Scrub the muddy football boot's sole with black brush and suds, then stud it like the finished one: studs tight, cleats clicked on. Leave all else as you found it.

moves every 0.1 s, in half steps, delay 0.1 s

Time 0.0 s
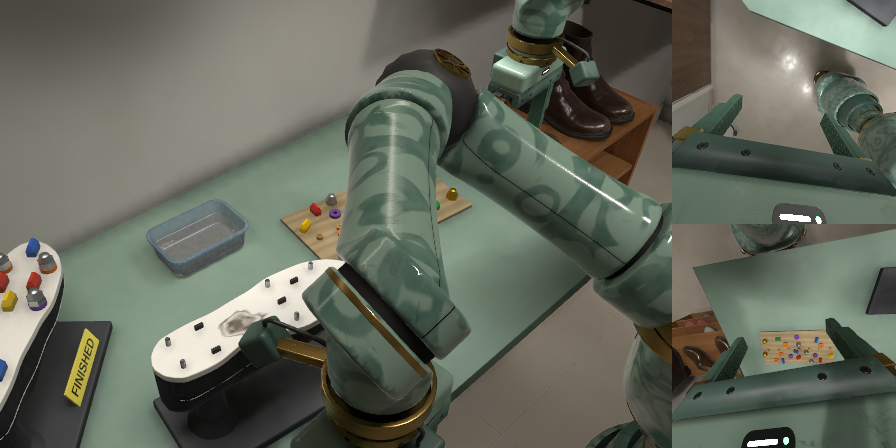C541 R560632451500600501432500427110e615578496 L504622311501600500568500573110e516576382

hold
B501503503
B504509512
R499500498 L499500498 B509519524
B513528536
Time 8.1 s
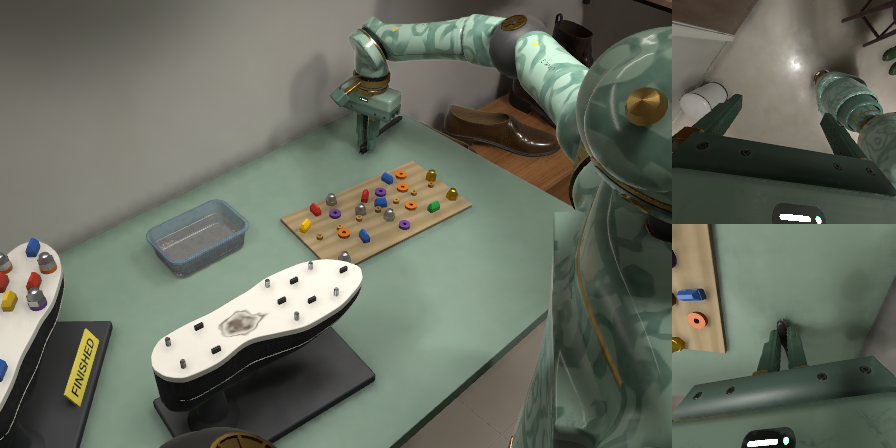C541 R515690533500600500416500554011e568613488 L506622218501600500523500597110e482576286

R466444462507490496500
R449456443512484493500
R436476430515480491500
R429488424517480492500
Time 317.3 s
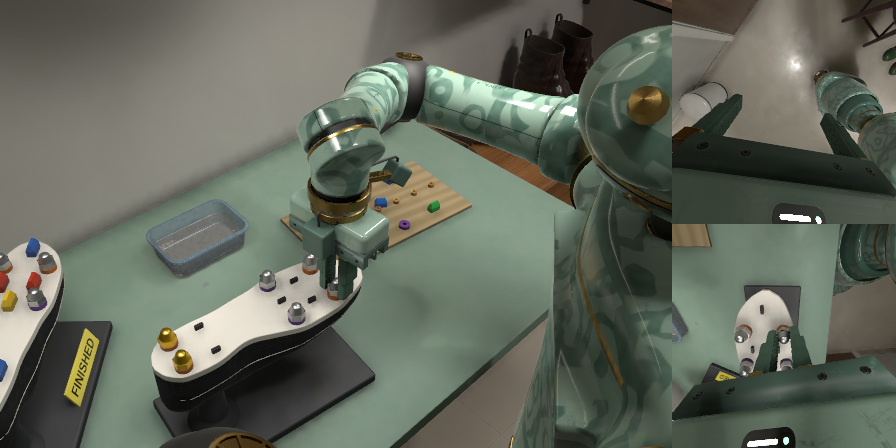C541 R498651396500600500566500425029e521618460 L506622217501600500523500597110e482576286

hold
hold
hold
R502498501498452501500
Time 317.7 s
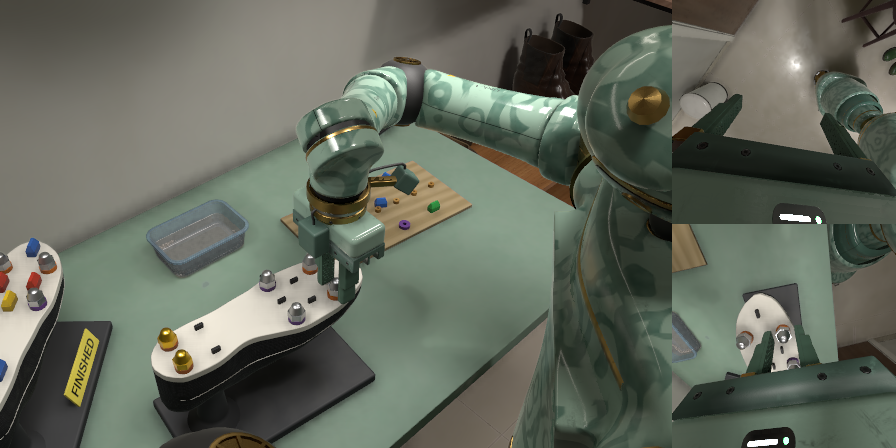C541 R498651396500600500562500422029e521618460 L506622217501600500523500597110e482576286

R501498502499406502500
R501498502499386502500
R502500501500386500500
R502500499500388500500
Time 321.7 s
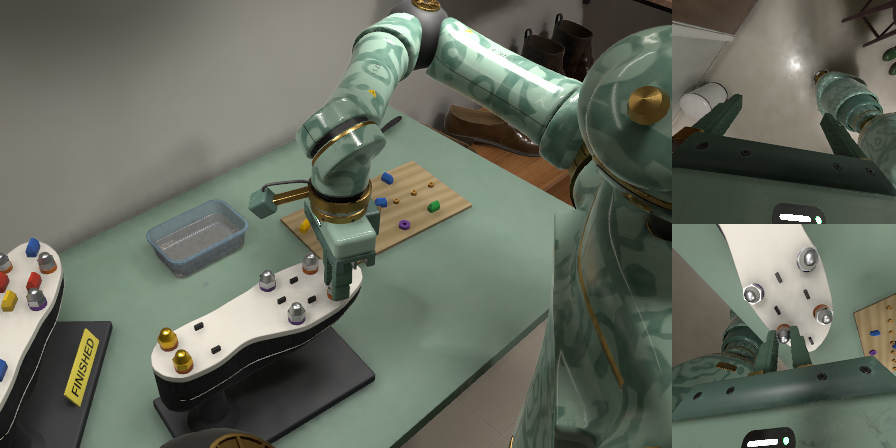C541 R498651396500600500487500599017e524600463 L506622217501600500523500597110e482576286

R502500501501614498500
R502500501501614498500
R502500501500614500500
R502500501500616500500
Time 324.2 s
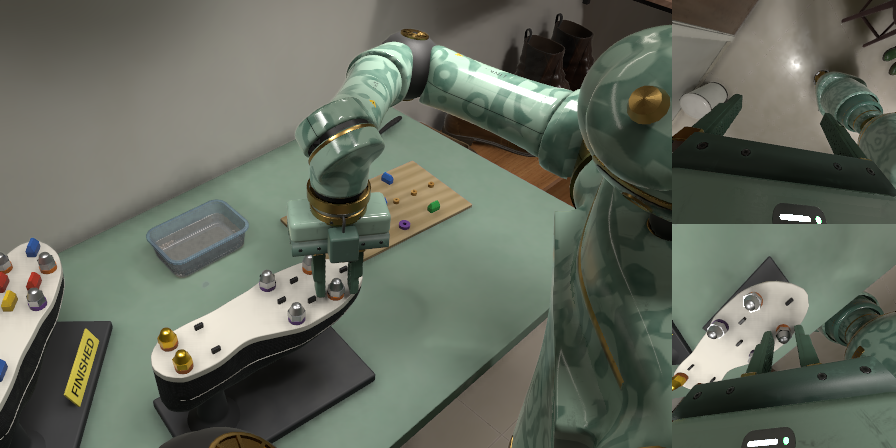C541 R498651396500600500593500536029e522607463 L506622217501600500523500597110e482576286

R500500500500386500500
R502500501500386500500
R502498501499386502500
R502498501499386502500
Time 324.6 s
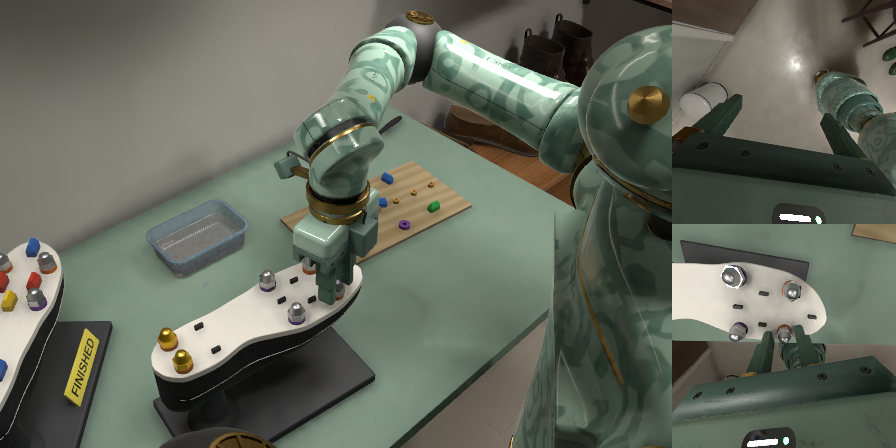C541 R498651396500600500536500593029e523601463 L506622217501600500523500597110e482576286

R500498500500386500500
R500500500500386500500
R500500500498388501500
R502498501498404501470
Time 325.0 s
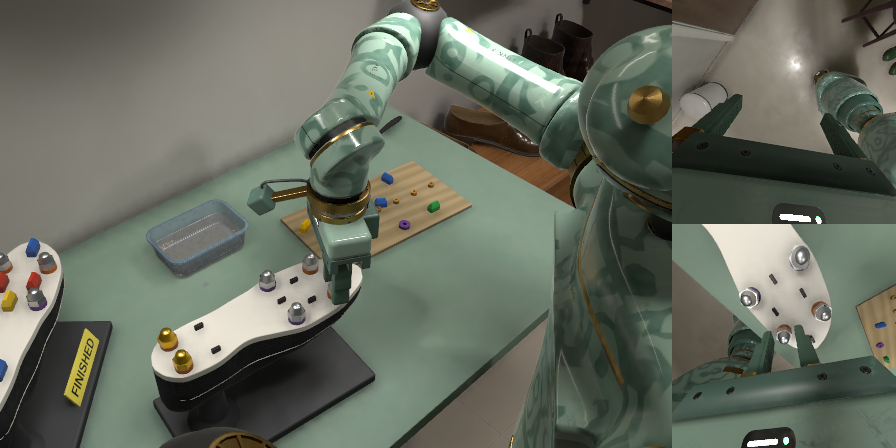C541 R498651396500600500455500589029e524597463 L506622217501600500523500597110e482576286

R502498501500480500500
R500500500500562500500
R500500500501606498500
R500500500501616498500e494530500
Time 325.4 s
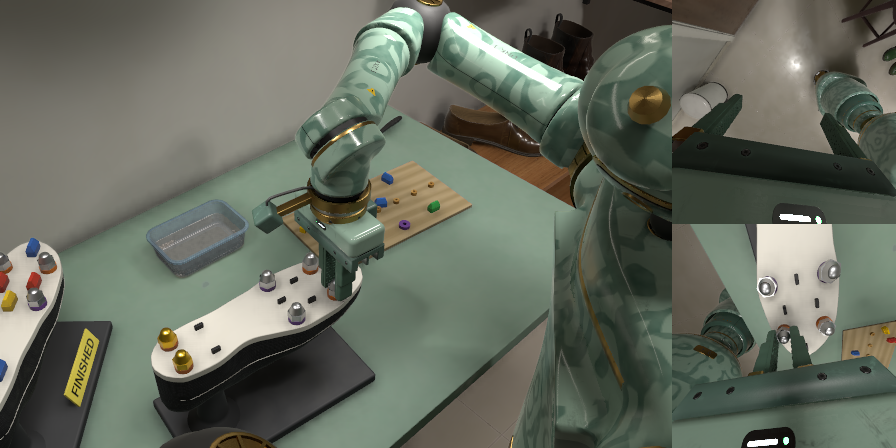C541 R498651396500600500457500590017e524598463 L506622217501600500523500597110e482576286

R500500500500616500500
R501500498500614500500
R501500498500614500500
R500500500500614500500
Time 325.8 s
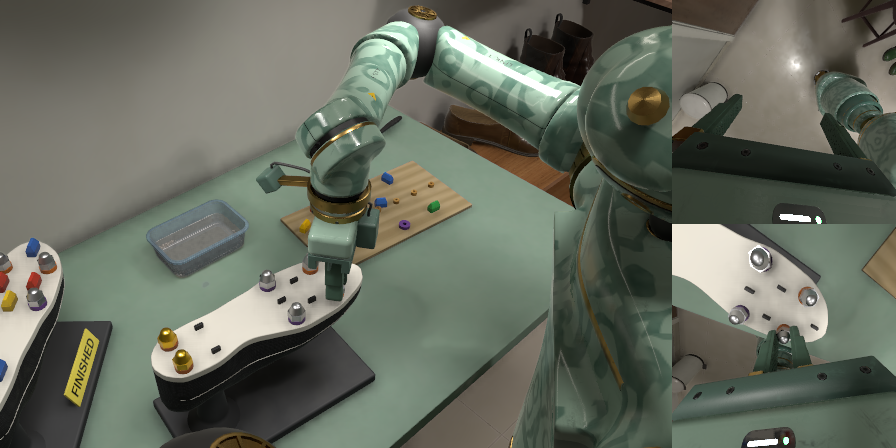C541 R498651396500600500539500592017e523603463 L506622218501600500523500597110e482576286

R500500500501614498500
R500498500501616498500
R501498498500616500500
R501498498500612500500
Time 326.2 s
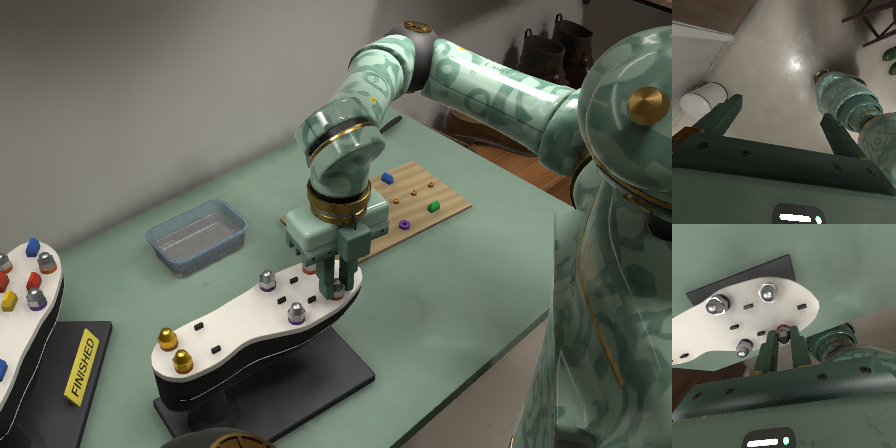C541 R498651396500600500594500533017e522609462 L506622217501600500523500597110e482576286

R501498498500596500500
R500498500498578499500
R500498500498548499500
hold
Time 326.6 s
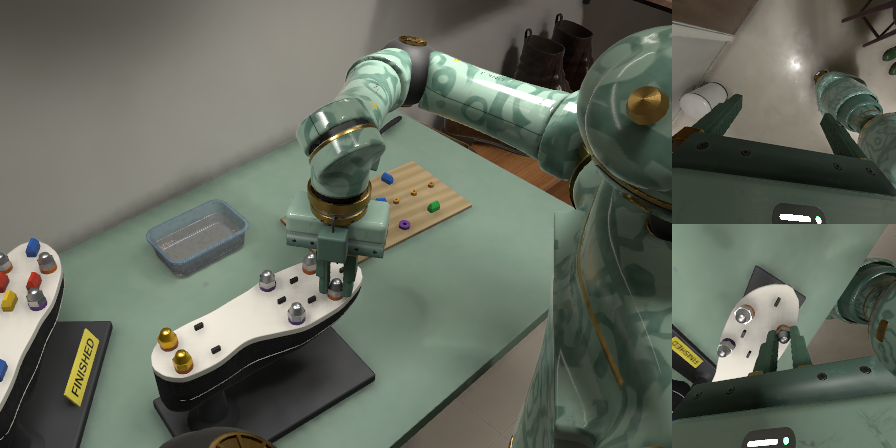C541 R498651396500600500596500471018e522613462 L506622217501600500523500597110e482576286

hold
hold
R500500500500504500510
R500500500500504500509
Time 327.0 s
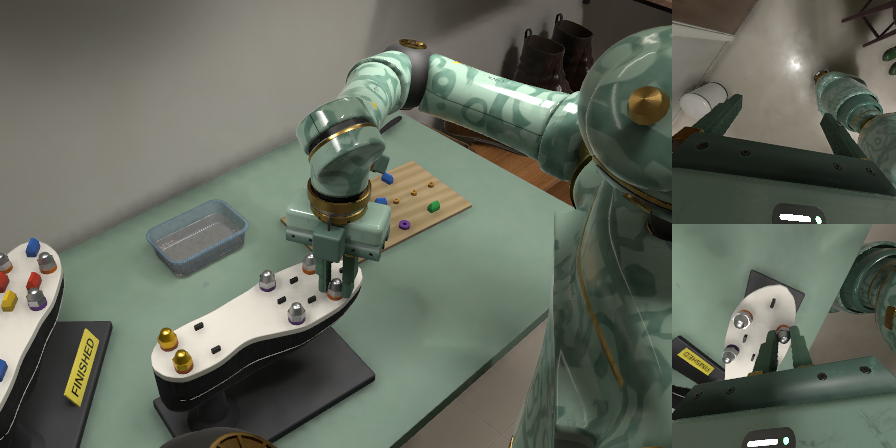C541 R498651396500600500595500468018e522613462 L506622217501600500523500597110e482576286

hold
R502498499
R502490499
R502474501
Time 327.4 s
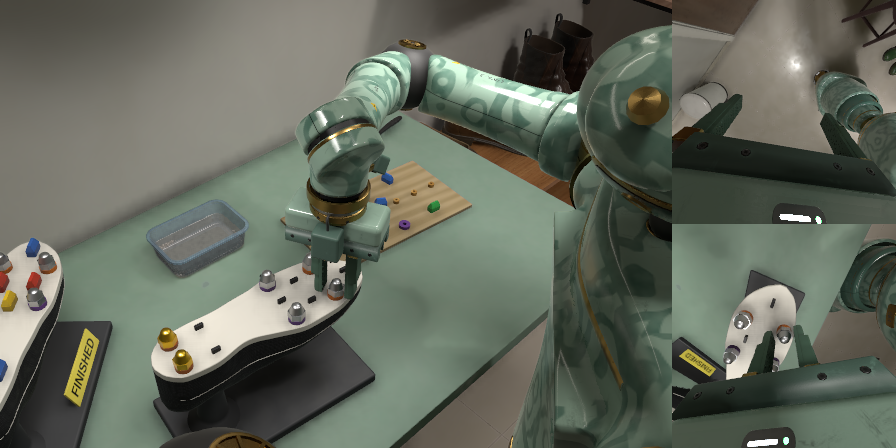C541 R498651396500600500594500467027e522613462 L506622217501600500523500597110e482576286

R507466522500494500500
R513468559500482500500
R522480590500474500495
R526492608500470500500
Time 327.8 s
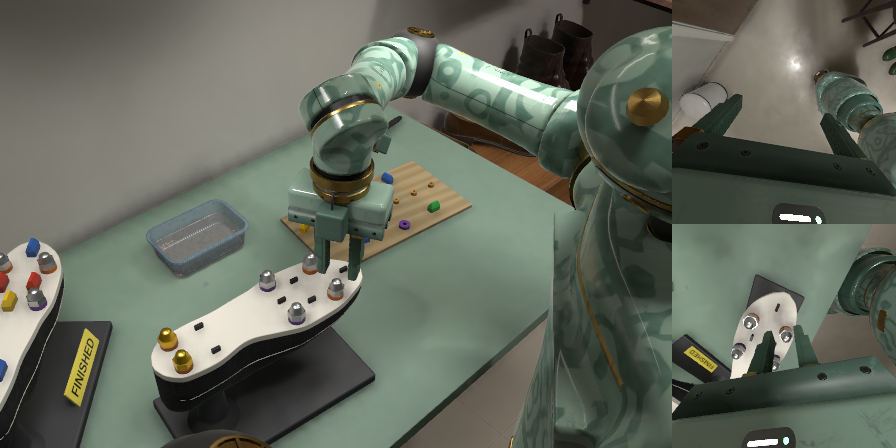C541 R500645404500600500597500475025e530608470 L506622217501600500523500597110e482576286

R527508610502468501500
R528520608502468501500
R526532608502468501500
R524540606500468500500
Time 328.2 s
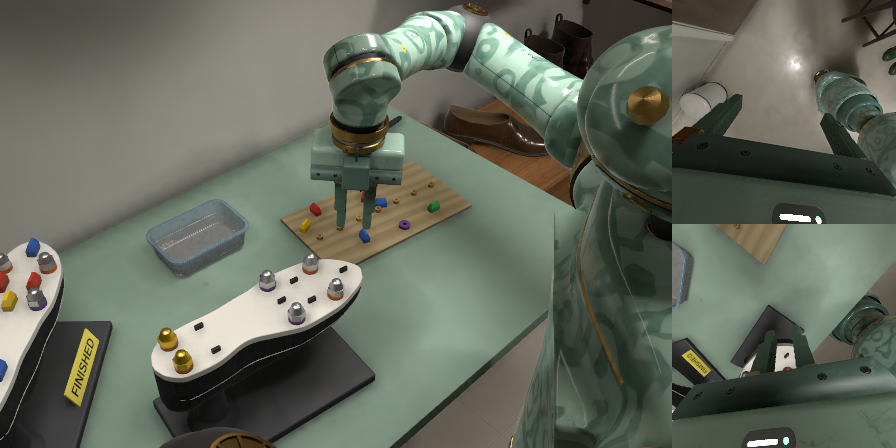C541 R505647427500600500600500497022e552608483 L506622217501600500523500597110e482576286

R524544606500468500500
R525544604502468501500
R525544604502468501500
R524544606502468501500
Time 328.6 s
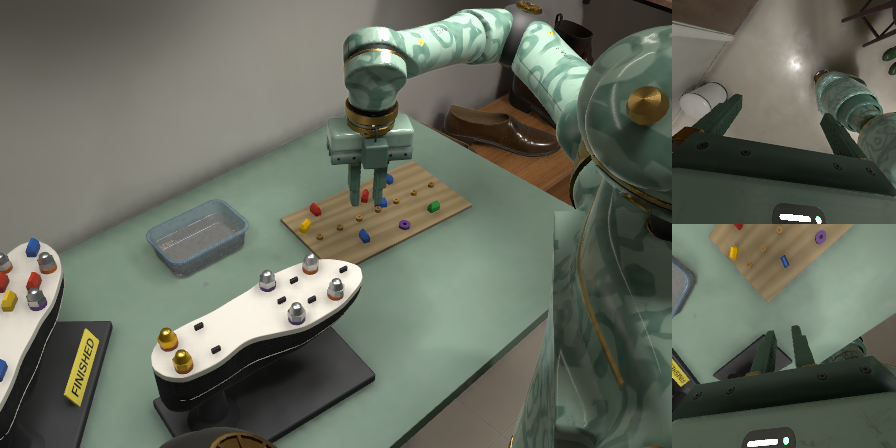C541 R511657449500600499598500521022e573610489 L506622217501600500523500597110e482576286

R524544606502470501500
R525544604502470501500
R523544603501468502500
R524544606501468502500
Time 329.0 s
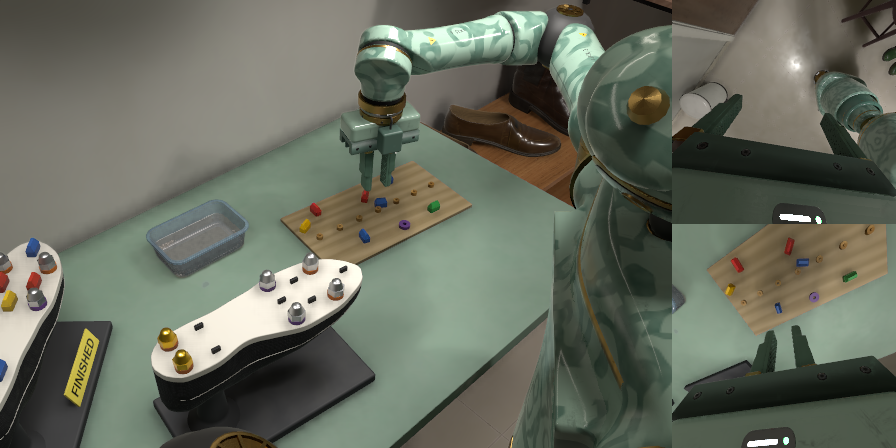C541 R516666471501600499591500542022e587611489 L506622217501600500523500597110e482576286

R524544606502468501500
R523544603502468501500
R521546601502468501500
R521548594502472501500
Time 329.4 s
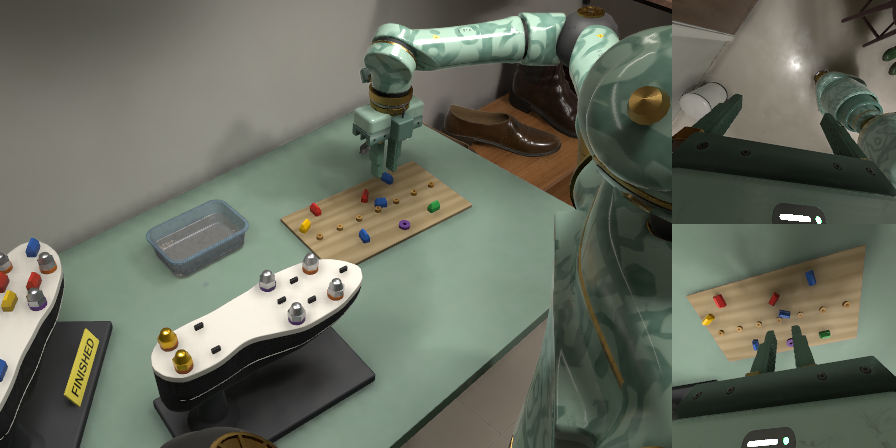C541 R521676493500600499578500562022e593611488 L506622217501600500523500597110e482576286

R516546572502478501500
R508542541501486502500
R502532517
hold
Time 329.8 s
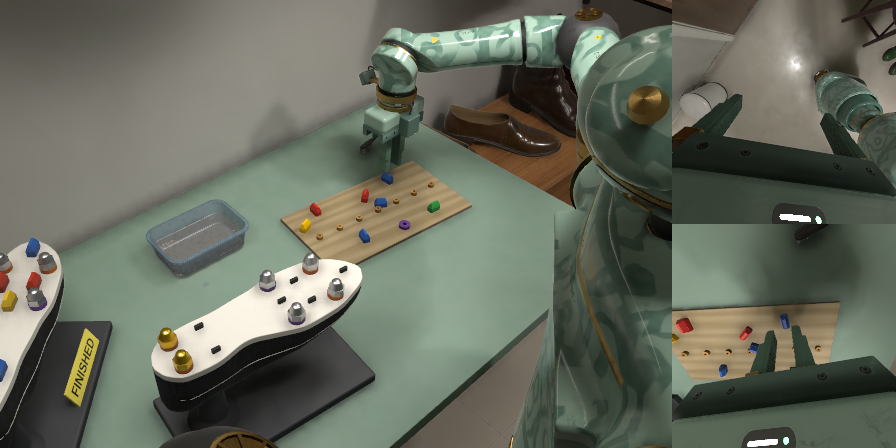C541 R525685506500600499569500573022e592612488 L506622218501600500523500597110e482576286

R500502500
hold
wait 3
R499500498
hold
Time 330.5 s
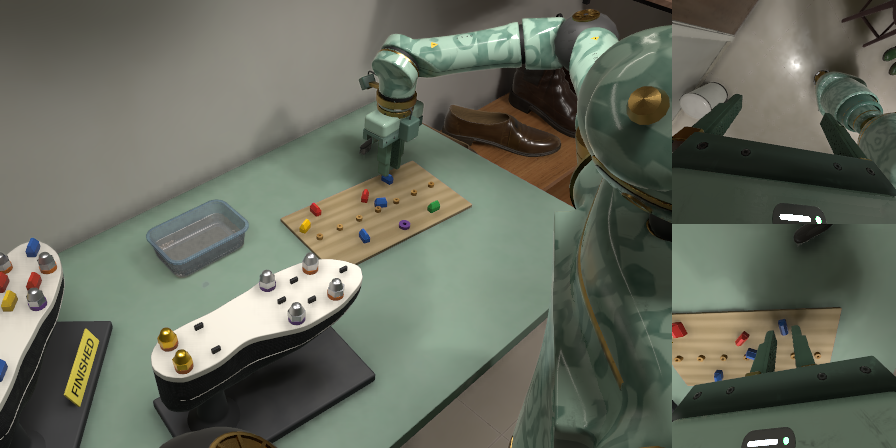C541 R525686506500600500569500573022e592612488 L506622218501600500523500597110e482576286

hold
hold
R500508500
R499518502
R499524502
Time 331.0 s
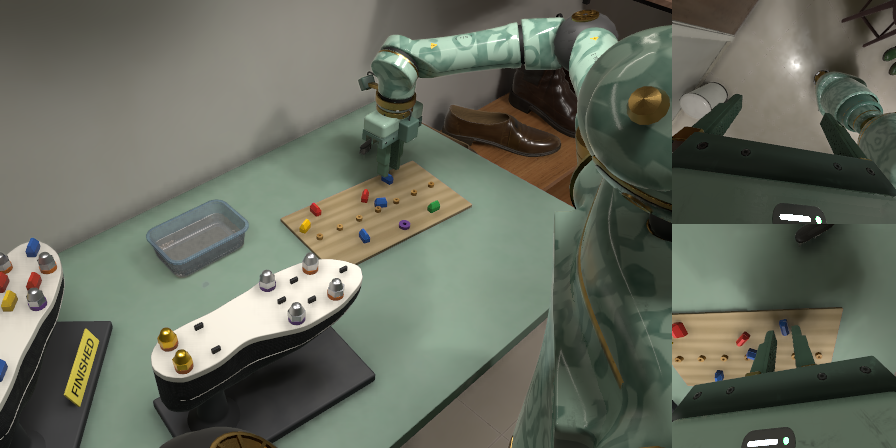C541 R524688506500600500569500573022e591613488 L506622217501600500523500597110e482576286

R500524500
R502516499
hold
R500498500
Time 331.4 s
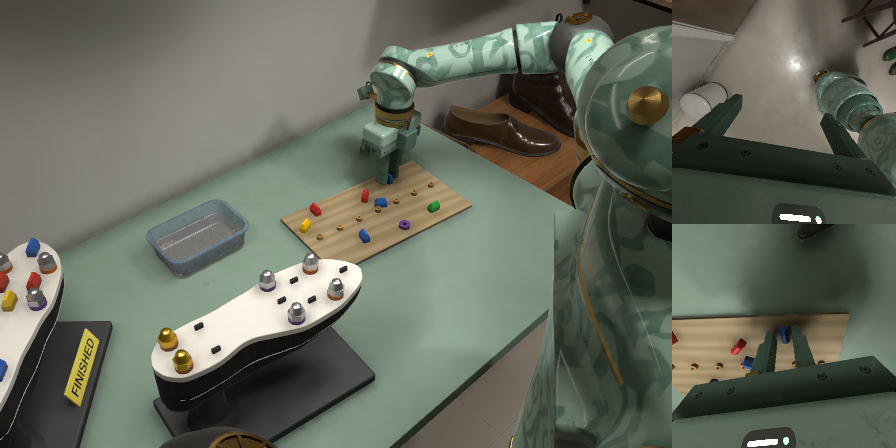C541 R524692506500600500569500573022e590614488 L506622218501600500523500597110e482576286

R500498500500500500478
hold
hold
hold
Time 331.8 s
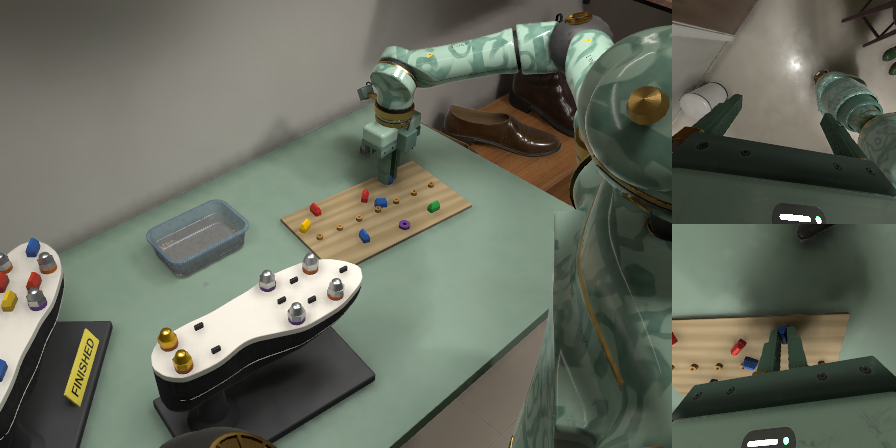C541 R524692506500600500569500573011e590614488 L506622218501600500523500597110e482576286

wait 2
R500482500
R499464496500498500500
R488448476500492500500
R476442450500484500500
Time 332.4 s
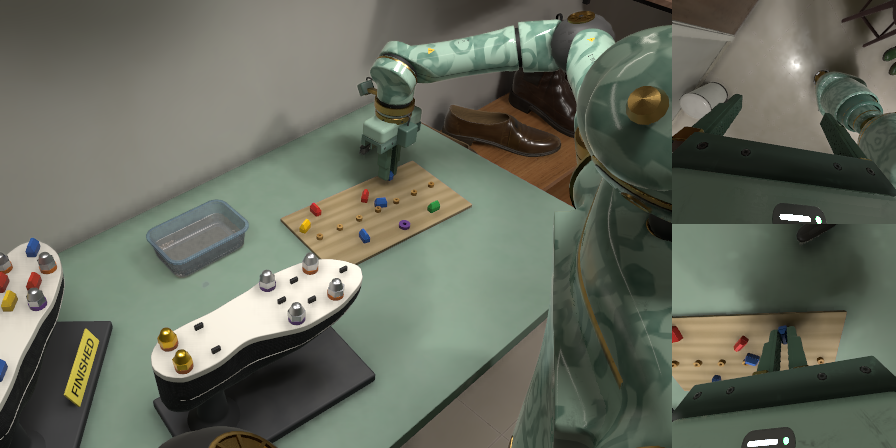C541 R524687505500600500568500574011e591613488 L506622218501600500523500597110e482576286

R463446428501476498500
R454454414500472500500
R452460407500470500500
R452462405498470499500e450494503
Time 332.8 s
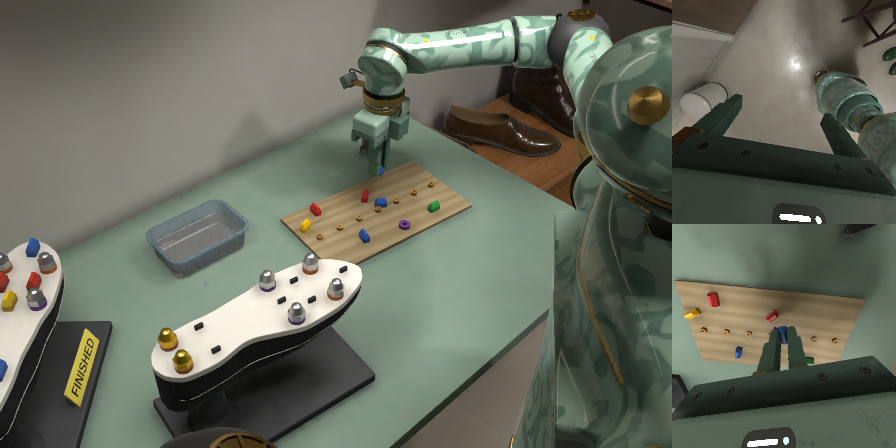C541 R515676490500600501554500584011e586613489 L506622217501600500523500597110e482576286

R452462405498470499500e440492501
R451460409500470500500e436496498
R454462407500470500500
R454462407498470499500
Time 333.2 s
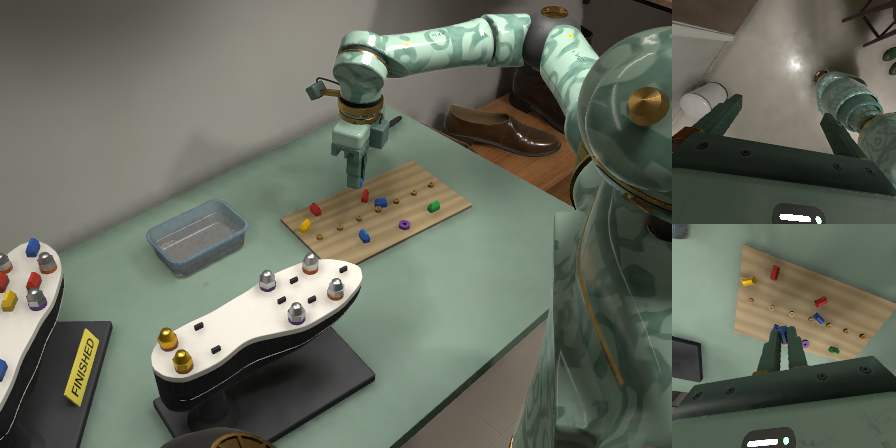C541 R505668470500600501534499594011e572612489 L506622217501600500523500597110e482576286

R454462407498470499500
R452462407500470500500
R452462407500470500500
R453462409498472499500
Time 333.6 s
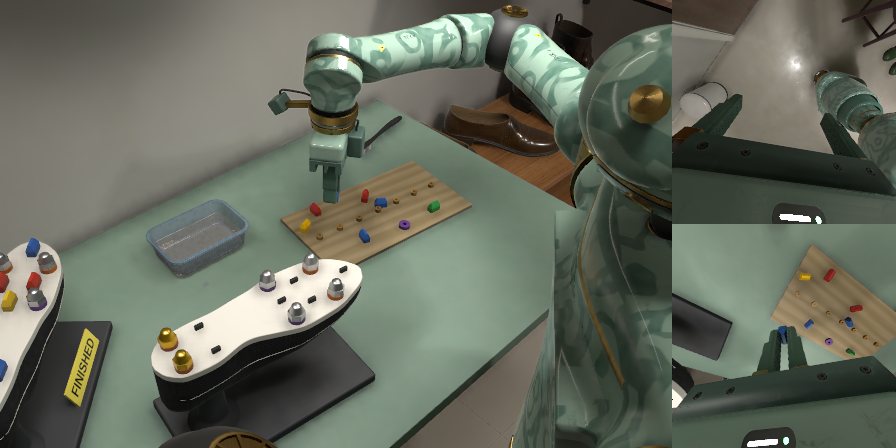C541 R494660450500600501513499599011e554610484 L506622218501600500523500597110e482576286

R453462409498472501500
R454462407499470502500
R452462405499470502500
R452460407500470500500
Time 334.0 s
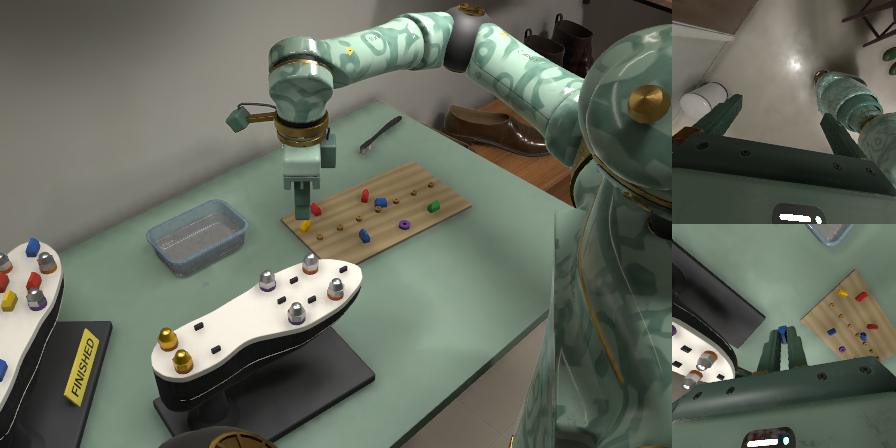C541 R484652431500600500491500600011e537605475 L506622218501600500523500597110e482576286

R452462407500470500500
R452464407499470502500
R452476407498470501500
R450486404498470501500
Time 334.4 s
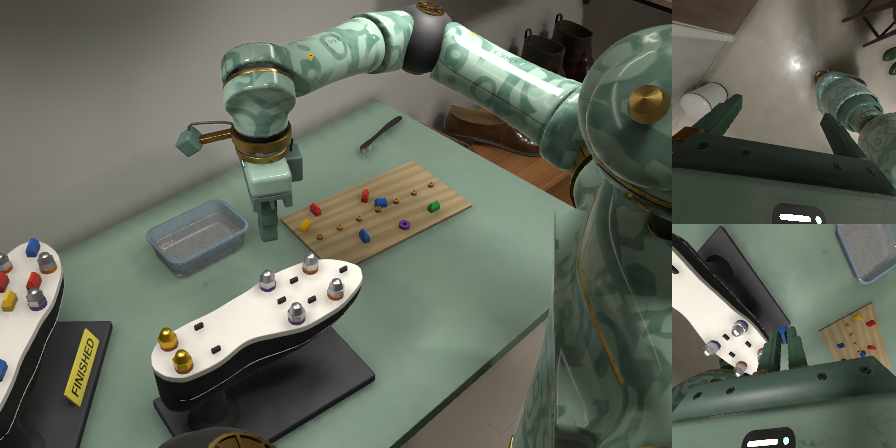C541 R473645411500600500469500595011e521599460 L506622217501600500523500597110e482576286

R449494402499470502500
R450498400499472502500
R453508409499474502500
R460516423499476502500
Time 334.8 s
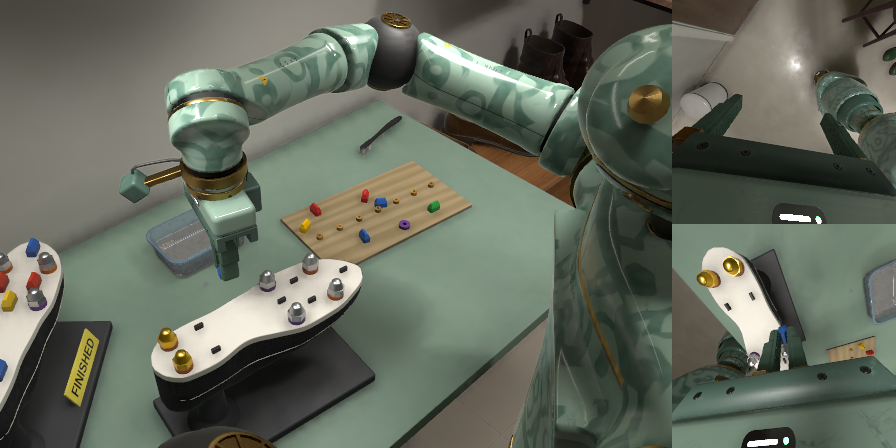C541 R462644391501600500450500587011e510597441 L506622217501600500523500597110e482576286

R473524452498484501500
R487528478
R497522495
hold
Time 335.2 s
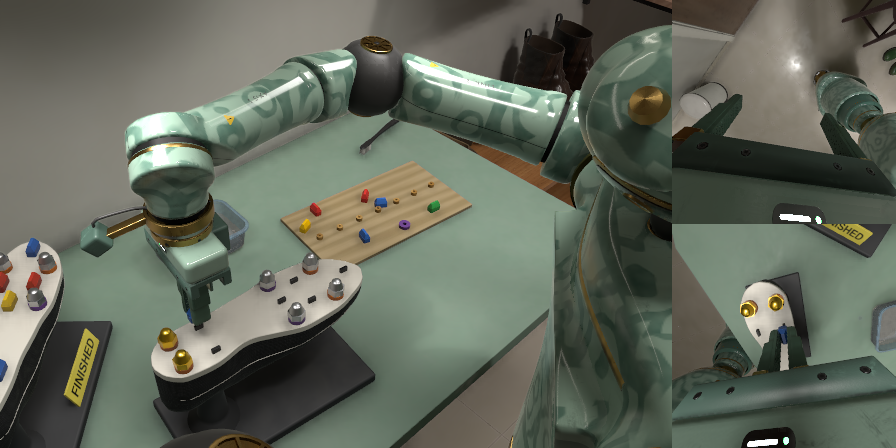C541 R457649382500600500442500581011e507600434 L506622217501600500523500597110e482576286

hold
hold
hold
R501500502
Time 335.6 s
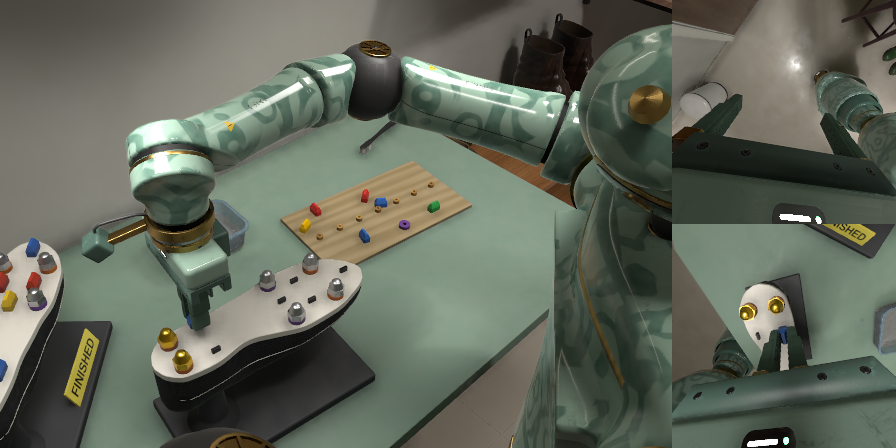C541 R457649382500600500442500582011e507600434 L506622217501600500523500597110e482576286

hold
R501500502
hold
hold
R502498501
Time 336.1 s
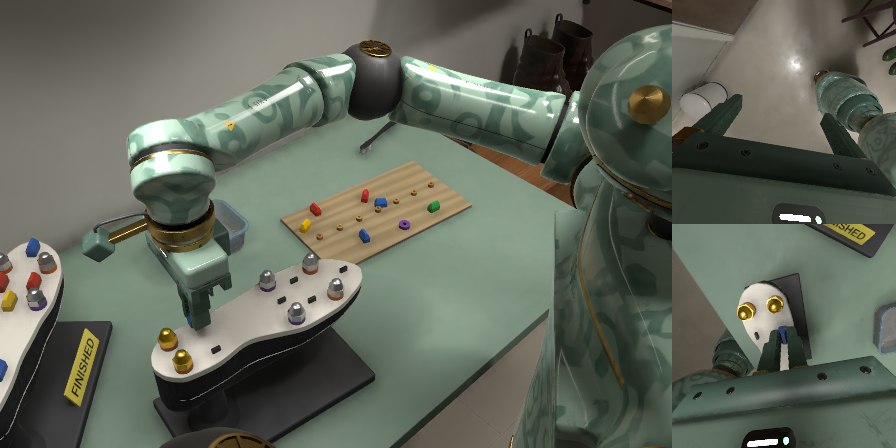C541 R458649382500600500442500582011e507600434 L506622217501600500523500597110e482576286

hold
R502502501
R502506501
R502510501
R500510500
R500508500
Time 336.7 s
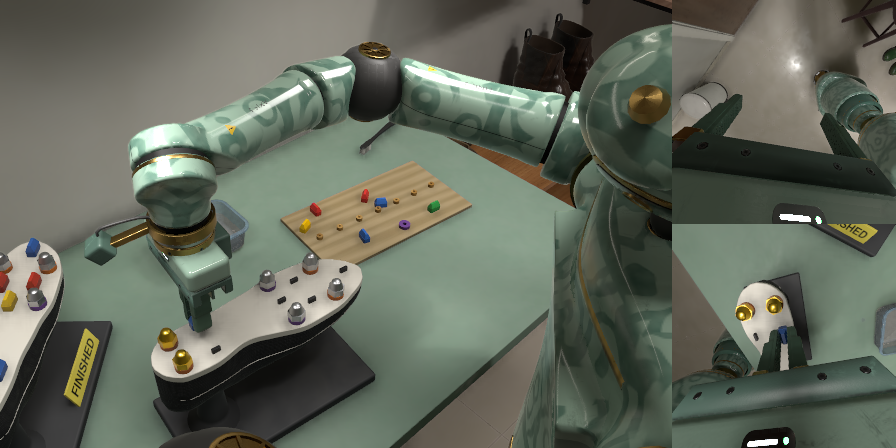C541 R458651382500600499442501582011e507601435 L506622217501600500523500597110e482576286

R502508501
R502504501
R502502501
hold
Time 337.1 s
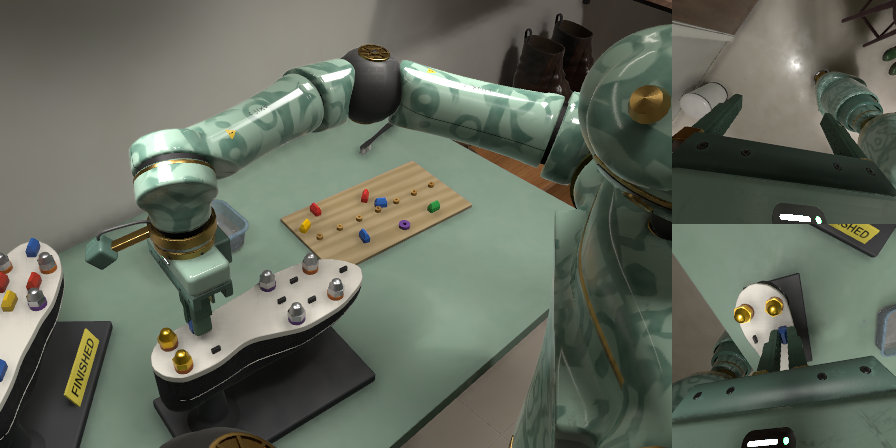C541 R458652382500600499442500582011e507602435 L506622217501600500523500597110e482576286

hold
R502508501
R502512501
R502518501
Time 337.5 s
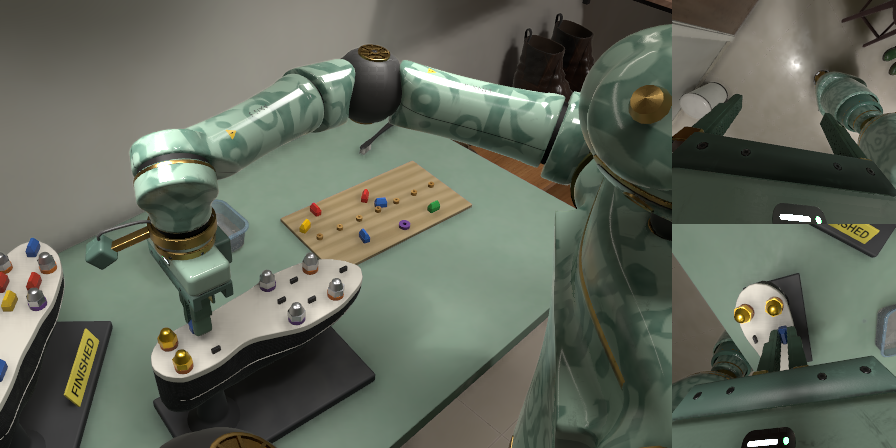C541 R458652382499600499442500582011e507602435 L506622217501600500523500597110e482576286

R502522501
hold
hold
R502508501501498498500
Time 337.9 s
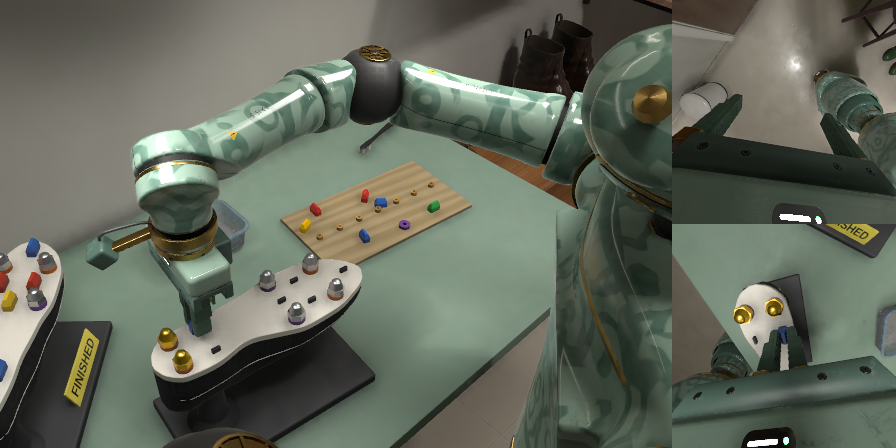C541 R457652382499600499442500582011e507602435 L506622217501600500523500597110e482576286

R502498501
R502496501
hold
hold
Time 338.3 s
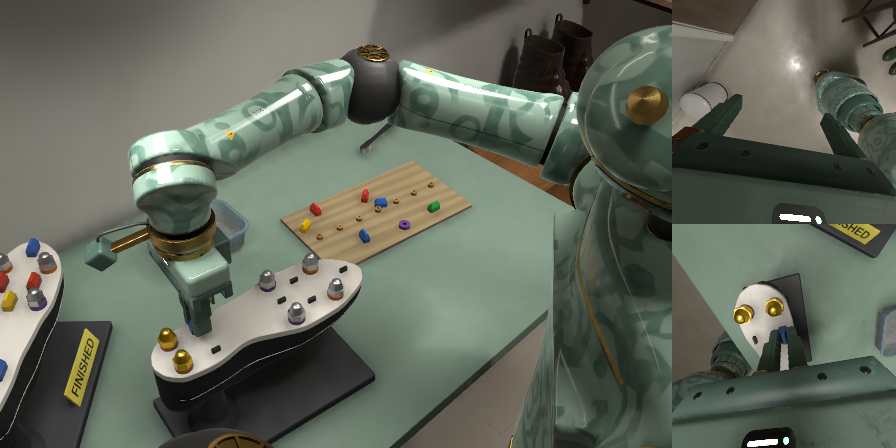C541 R457652382500600500442500581011e507602435 L506622217501600500523500597110e482576286

hold
R502494501500500500510
R502494501500500500507
R502496501
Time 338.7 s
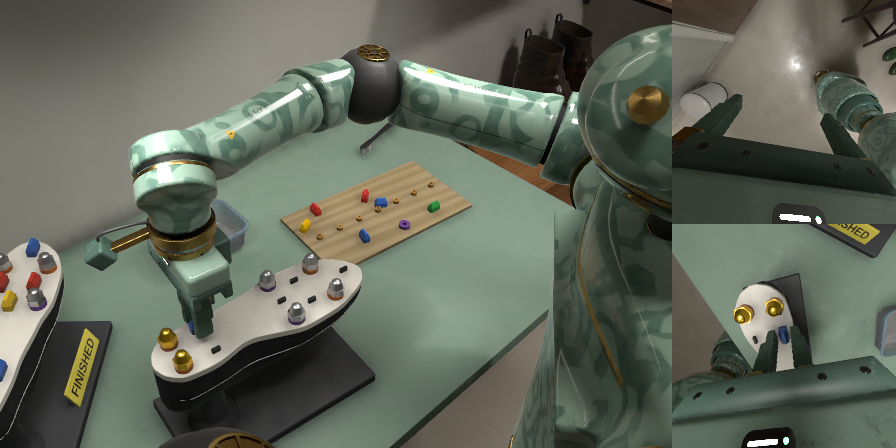C541 R458652382500600500442500581018e507601435 L506622217501600500523500597110e482576286

hold
R500498500
R502484501
R505468505500498500500
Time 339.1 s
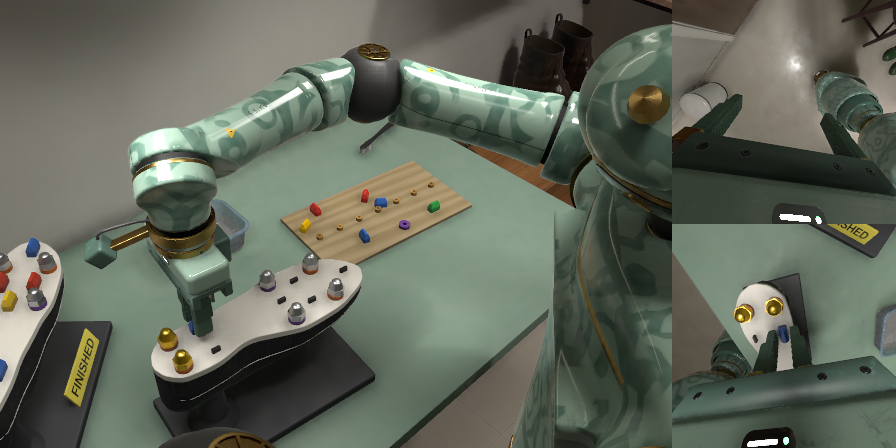C541 R457651382500600500442500581018e507601435 L506622217501600500523500597110e482576286

R520462528500488500500
R537468555500476500504
R550482579500468500500
R557494589500462500500
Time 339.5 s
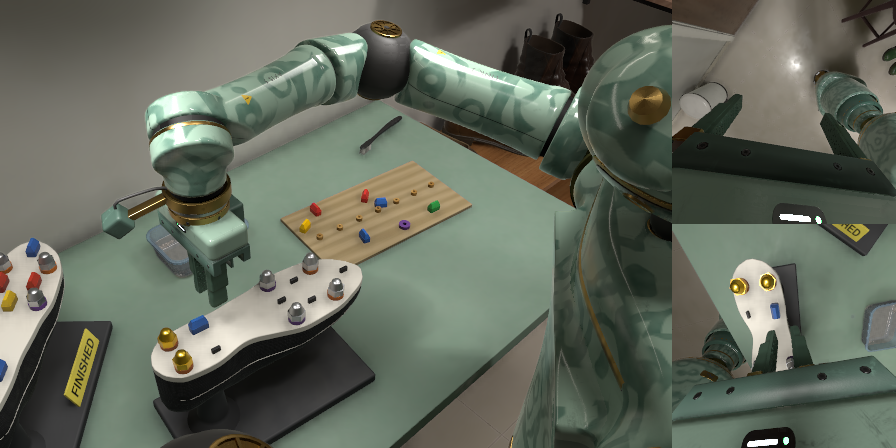C541 R464644392500600500431500572022e512596446 L506622217501600500523500597110e482576286

R559498592500460500500e553500588
R559500592502462499500e561500584
R559504592502462499500e566502579
R559508590500460500500
